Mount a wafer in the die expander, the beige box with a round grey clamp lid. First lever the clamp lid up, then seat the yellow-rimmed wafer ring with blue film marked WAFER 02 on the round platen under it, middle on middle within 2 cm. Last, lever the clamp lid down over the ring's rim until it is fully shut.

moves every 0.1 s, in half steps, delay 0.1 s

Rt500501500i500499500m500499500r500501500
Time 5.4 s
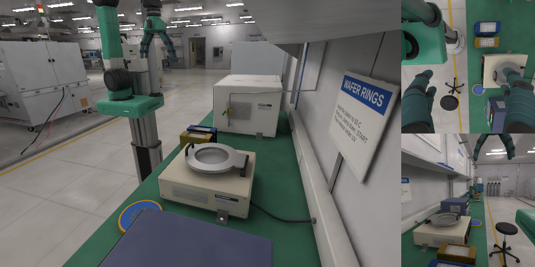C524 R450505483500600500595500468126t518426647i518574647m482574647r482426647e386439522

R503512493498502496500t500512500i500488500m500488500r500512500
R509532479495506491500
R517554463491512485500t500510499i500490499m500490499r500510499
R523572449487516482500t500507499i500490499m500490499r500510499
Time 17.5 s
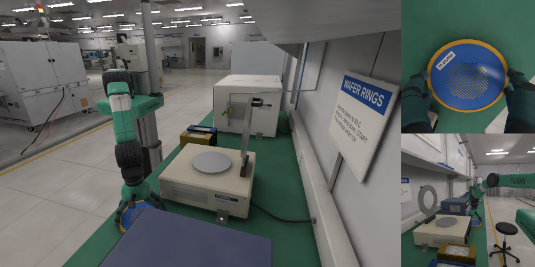C524 R443634376500600500402500482126t519422644i518577644m482576645r482421644e420529434

R505454494t499516505i500469507m500470507r500534508
R508430493t499510504i500478507m500479507r500525508
R510406490t499506502i500484505m500485505r500519506
R510392490t500504502i500489504m500490504r500515506
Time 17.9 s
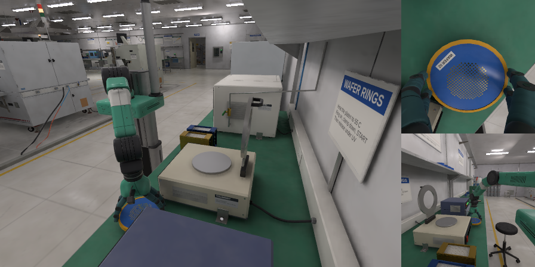C524 R444627375500600500402500482126t519421643i518577644m482577645r482420644e420524434

R510382488t500502501i500492503m500493503r500512505
R510384488t500507503i500485505m500486505r500521507
R510394488t500515505i500474507m500474507r500532509
R509414489t500520506i500465508m500465507r500541509
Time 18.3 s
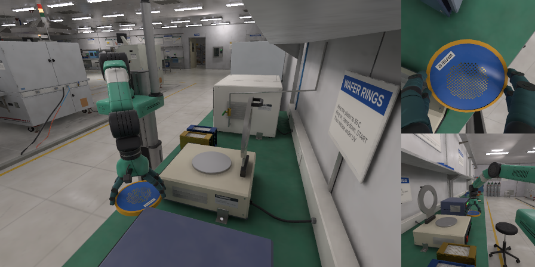C524 R446606373500600500402500482126t519420643i518578644m482577645r482420643e419512437

R505444494t499521506i500462508m500462507r500544509
Rt499523506i500459507m500460507r500546508
R500494500r500547508
Rr500546508
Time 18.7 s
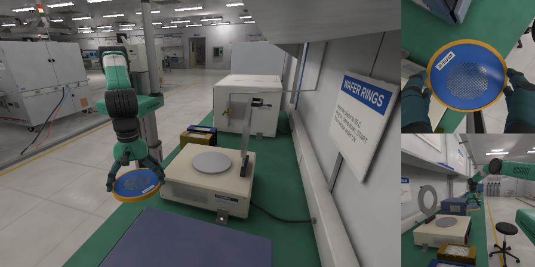C524 R447593371500600500402500482126t519421643i518577645m482576645r482421644e419507438

Rt499522506i500461507m500462507r500544508
R505500504t499519506i500465508m500466507r500540509
R520500516500494500500t499517506i500469508m500470507r500537509
R542498531500486500500t499515505i501472507m501473507r501534509
R565498547500480500500t499513504i501475506m501476506r501531508
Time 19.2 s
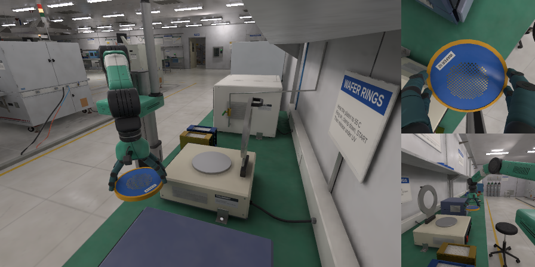C524 R449593373500600500402500480126t519421643i518577645m482577645r482421644e420507438

R580498560500474500500t499512504i501478506m501478506r501528508
R591500568500470500500t499511504m501479506
R596498572500470500500t499514505i501472508m501473507r501534509
R595498574500470500500t499517506i501468508m501469508r501538509
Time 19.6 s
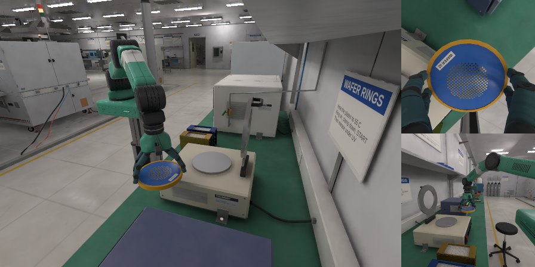C524 R465593384500600500407500463126t518421643i518577644m482577645r482421644e428502444

R596498575500468500500t499518506i501467508m501467508r501540509
R598498573500468500500m501467507
R598498573501468498500m501468507r501538508
R596500572501468498500t499517505m501468507
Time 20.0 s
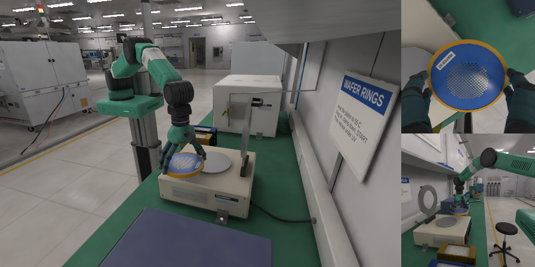C524 R483593399500600499416499445126t518421643i518577645m482577645r482421644e439500452

R594500571501470498500
R587500565500472500500i501468507m501469507
R573504556500476500500
R554512541500482500500
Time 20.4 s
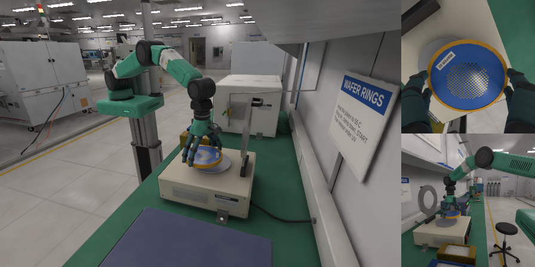C524 R501593412500600500429500430126t518421643i518577644m482577645r482421644e449502460

R539518529500488500500
R523528516
R509534508501496498500
R502534501t499516505i501469508m501470507r501537509
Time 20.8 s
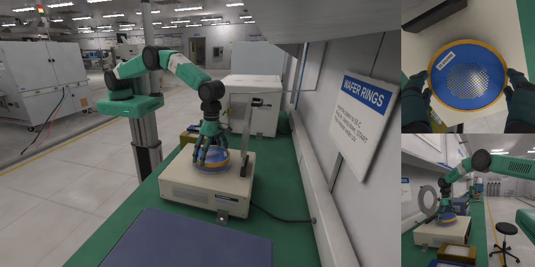C524 R508597417500600500434499424126t518421643i518577644m482577645r482421644e454507463

R500528500
R500516500
hold
hold
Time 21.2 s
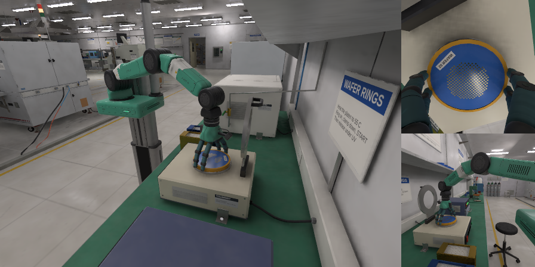C524 R508602417500600500435500424126t518421643i518577644m482577645r482421644e454510463

Rt499511504i500479506m500480506r500525508
R500498500t500503501i500494502m500494502r500507503
Rt500499499i500501499m500501499r500499499
Rt500497498i500503498m500503498r500497498
Rt500495497i500505497m500505497r500495497
R500496500t500498499i500502499m500502499r500498499
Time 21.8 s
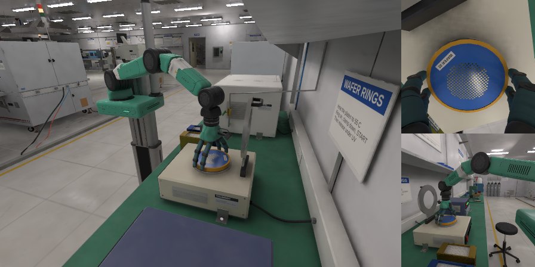C524 R508601417500600500435500424126t519419642i518580643m482580643r482418642e454510463

R497482500499496502500t500492495i500509494m500509494r500492494
R493462502499490502500t500487491i500514491m500515491r500487491
R491436505498480499500t500489491m500514491
R489418504498470496500t500510506i500492505m500492505r500509506
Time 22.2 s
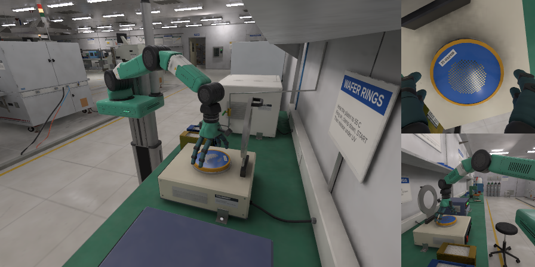C524 R507597417500600499438500421126t519407634i518591636m482591636r482408636e454507463

R496410502492458494500t500515511i500490506m500491505r500510506
R503412500488450490500
R510420500482444488500t500510506i500487507m500488507r500512507
R514426498480444487500t500510503m500489506r500511506
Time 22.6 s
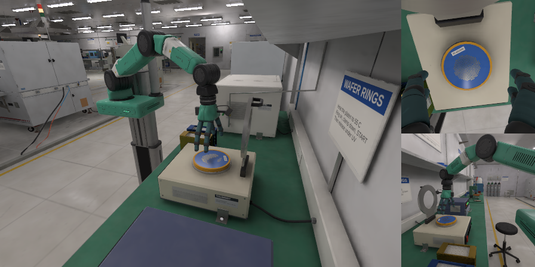C524 R507580418506600494463497407126t519420644i518583641m482584640r482416640e450493467

R515430497477442487500t500508502i500490505m500489505r500511505
R517430495476444488500t500505501i500491502m500489502r500511502
R515430497475444490500i500486501m500488501r500513501
R515432497473446491500t500502500i500487500m500487500r500513500
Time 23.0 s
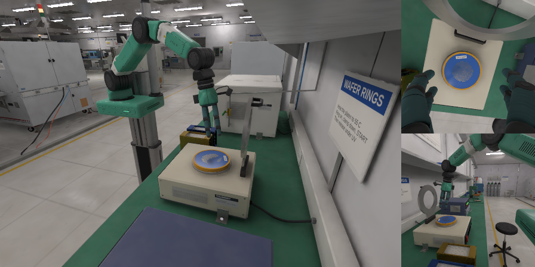C524 R510566417519597484499484401124t519430647i518570647m482569646r482431647e445481472

R515432497471444492500t500505500i500489500m500488500r500512500
R515432497469446493500t500510500i500496500m500495500r500505500
R515432497467448496500t500510500i500495500m500494500r500505500
R515432497466450498500t500509500i500495500r500504500
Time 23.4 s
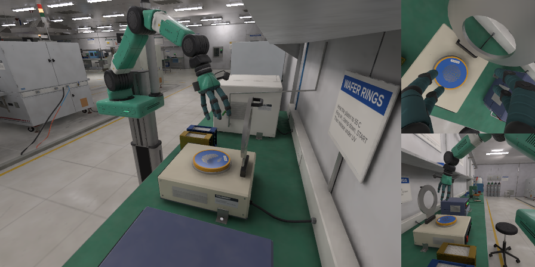C524 R513553416531592474532464412103t519438647i518557647m482557646r482443647e439472477

R517434498466450498500t500503501m500494501r500505501
R519432495463450498500t500512501i500477499m500476499r500524499
R526438493462450500500t500502500i500499500m500499500r500501500
R540446489460452501500t500501499i500502500m500503500r500497500
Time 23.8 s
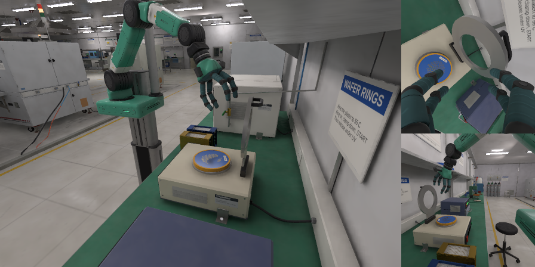C524 R517540415542584465557446439079t519449648i518544647m482543647r482457647e435465482

R568470480464458500500i500511500m500512500r500488500
R592494469468466498500
R600524465477476497500
R590544467486484499500
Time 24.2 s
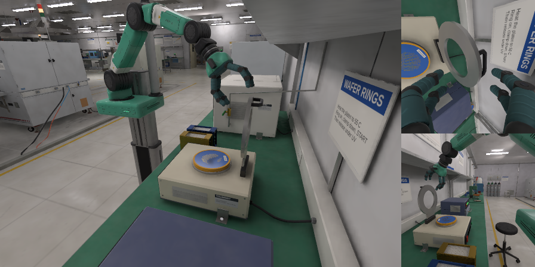C524 R531534410552575460570435470090t519447647i518552647m482552647r482447647e438468481

R566560479496492502500
R543568485502496504500
R525566492503498505500
R515554494503498505500
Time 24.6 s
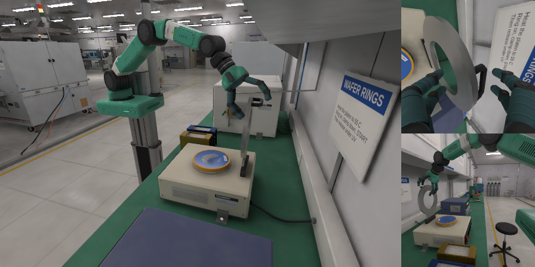C524 R543546406553575461572436475090t519447647i518553647m482553647r482447647e449483475

R507532498
hold
R500502500
hold
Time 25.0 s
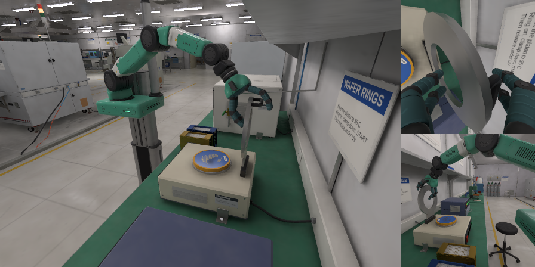C524 R544552406552576462574437475090t519447647i518553647m482553647r482447647e452489474

hold
R475498508502500504500
R448496517504500511500
R416490528506500515500
R398494534509498518500i500498500
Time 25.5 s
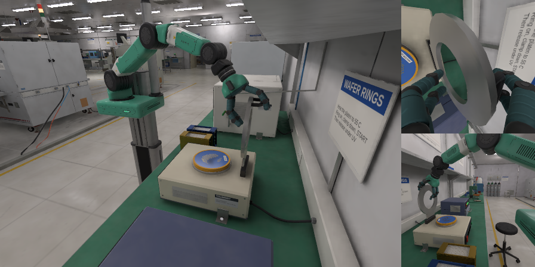C524 R541551407550578463575439474093t519447647i518555646m482555646r482447647e450485475

R386498537509498520500i500495501m500495501
R385504538509498520500i500494501m500494501
R386516537511500522500i500494501m500493501
R387528538512500520500i500493501m500492501
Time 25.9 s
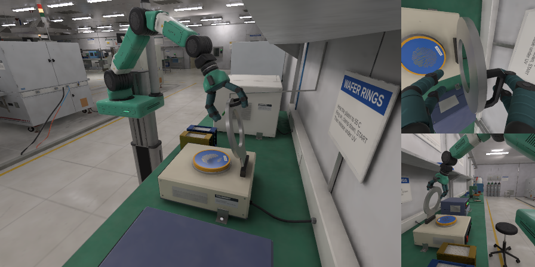C524 R521551414541585467582450473094t519447647i518556646m482557646r482447647e440471479

R389540536514498521500m500492501
R393552534514498521500i500494501m500491501
R404564530514498521500m500492500
R411576528512500520500i500496500m500492500
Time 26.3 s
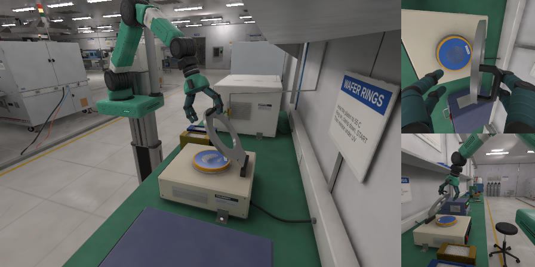C524 R500557421530592474588463470090t519447647i518553647m482555647r482447647e432464481

R422584524510500516500
R430594523508500512500
R444600519507500511500m500496501
R455602515507500508500i500499500
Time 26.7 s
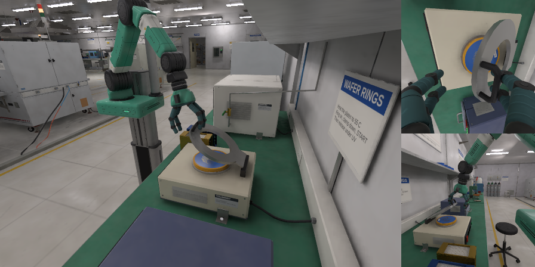C524 R485572426520596481592475469088t519447647i518551647m482551646r482447647e430464478

R470590509505498507500
R479578506505498507500i500500501m500498501
R489560504i500499501
R495548503503500503500m500502500
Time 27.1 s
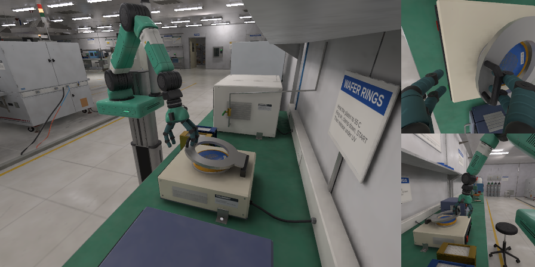C524 R478590428516598484593480469091t519447647i518553646m482549647r482447647e434471473

R497536500503500503500i500497500m500504499
R497530500
R500520500500500503500i500496500
Ri500495501
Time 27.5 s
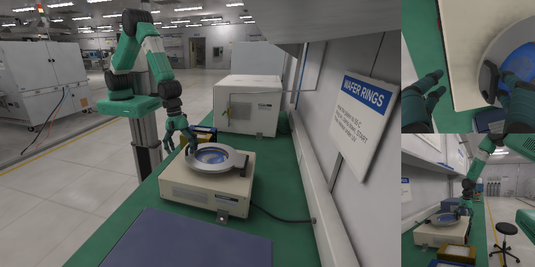C524 R477597429514598486593482468093t519447647i518555646m482552647r482447647e436475470

Ri500494501
hold
Ri500493502
R501494498t500488500i500506503m500512500r500488500
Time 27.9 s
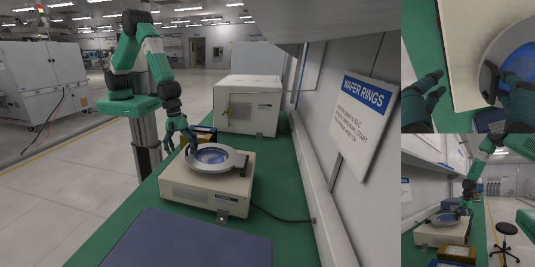C524 R477597429515598486593481468093t519447647i518555645m482553646r482447647e436475469

R504468498t500479499i500521500m500524498r500476498
R501436498t500467490i500538489m500534490r500467490
R492404504t500465482i500541480m500538482r500463482
R474396510500502500500t500474483i500527483r500473484
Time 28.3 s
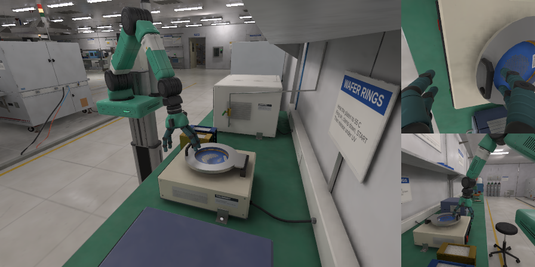C524 R477592428514598486593482468126t519425645i518576645m482575644r482425645e434472472

R459402513500504500500t500486489r500484489
R456420513502506501500t500496495
R463438514
R477460510m500501499
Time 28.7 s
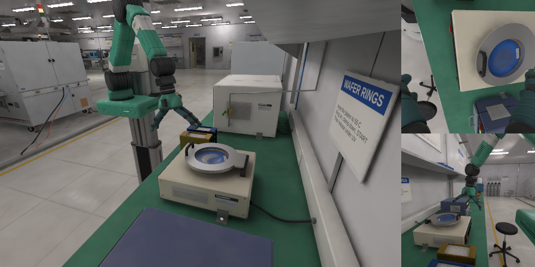C524 R470573431514598486592482466126t519399628i518602629m482601629r482398629e425460480

R489482504500502500500
hold
hold
hold
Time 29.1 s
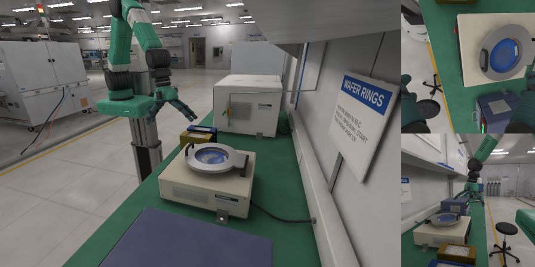C524 R467568432513598486592482465126t519400627i518603628m482602629r482398629e421456483

hold
hold
hold
hold
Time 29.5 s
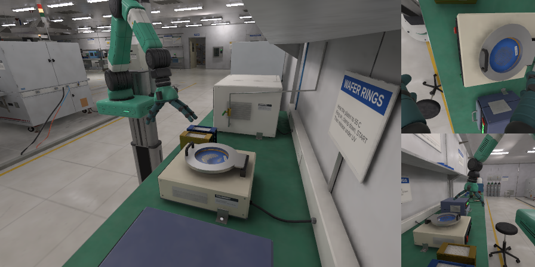C524 R467568432513598486592482465126t519400627i518603628m482602629r482398629e421457482

hold
hold
hold
hold
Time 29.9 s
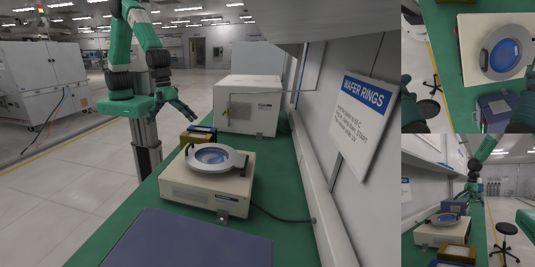C524 R467568432513598486592483465126t519400627i518603628m482602629r482398629e421457482

done
